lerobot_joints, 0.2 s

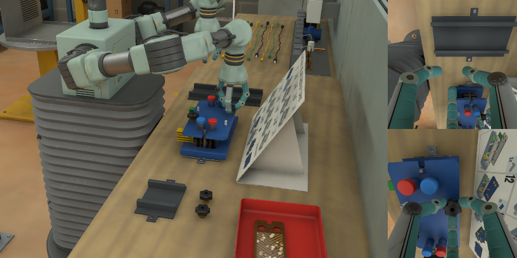R joints 111 25 -101 92 -102 105 -116, 504 -95 104, -3 4 -100, 85 -53 -4, 28, tips 0 -21 146, 19 10 146, -20 13 146. L joints 107 39 -72 121 -114 136 67, 370 165 175, 0 -1 -100, 86 51 0, 43, tips 0 29 147, 26 -15 146, -25 -15 146. Torso joints 248. Base. Camera 687 -1395 692, -20 87 -46, 97 23 1
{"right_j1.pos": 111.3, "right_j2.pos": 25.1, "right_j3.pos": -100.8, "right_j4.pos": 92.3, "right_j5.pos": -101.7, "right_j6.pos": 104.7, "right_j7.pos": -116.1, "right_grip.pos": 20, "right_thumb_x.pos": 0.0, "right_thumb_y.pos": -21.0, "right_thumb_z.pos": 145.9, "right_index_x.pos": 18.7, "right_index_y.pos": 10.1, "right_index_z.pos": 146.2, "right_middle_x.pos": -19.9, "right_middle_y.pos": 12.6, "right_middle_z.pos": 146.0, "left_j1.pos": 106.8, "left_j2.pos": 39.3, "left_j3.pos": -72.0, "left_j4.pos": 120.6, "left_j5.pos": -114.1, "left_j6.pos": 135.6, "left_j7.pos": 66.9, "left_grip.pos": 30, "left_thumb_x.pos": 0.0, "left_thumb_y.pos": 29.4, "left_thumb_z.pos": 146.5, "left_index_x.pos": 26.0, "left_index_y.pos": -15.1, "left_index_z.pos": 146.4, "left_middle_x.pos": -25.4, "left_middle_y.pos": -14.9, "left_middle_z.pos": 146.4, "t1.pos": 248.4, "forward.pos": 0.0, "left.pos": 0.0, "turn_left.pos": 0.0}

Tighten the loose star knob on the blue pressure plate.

{"right_j1.pos": 109.8, "right_j2.pos": 25.4, "right_j3.pos": -98.2, "right_j4.pos": 92.3, "right_j5.pos": -104.0, "right_j6.pos": 107.3, "right_j7.pos": -79.7, "right_grip.pos": 9, "right_thumb_x.pos": 0.0, "right_thumb_y.pos": 2.9, "right_thumb_z.pos": 132.9, "right_index_x.pos": -12.3, "right_index_y.pos": -6.0, "right_index_z.pos": 125.2, "right_middle_x.pos": 10.1, "right_middle_y.pos": -6.4, "right_middle_z.pos": 126.0, "left_j1.pos": 106.9, "left_j2.pos": 39.3, "left_j3.pos": -72.0, "left_j4.pos": 120.6, "left_j5.pos": -114.1, "left_j6.pos": 135.6, "left_j7.pos": 66.9, "left_grip.pos": 31, "left_thumb_x.pos": 0.0, "left_thumb_y.pos": 30.1, "left_thumb_z.pos": 146.5, "left_index_x.pos": 25.9, "left_index_y.pos": -15.4, "left_index_z.pos": 146.3, "left_middle_x.pos": -25.7, "left_middle_y.pos": -15.2, "left_middle_z.pos": 146.3, "t1.pos": 248.0, "forward.pos": 0.0, "left.pos": -0.2, "turn_left.pos": 0.0}
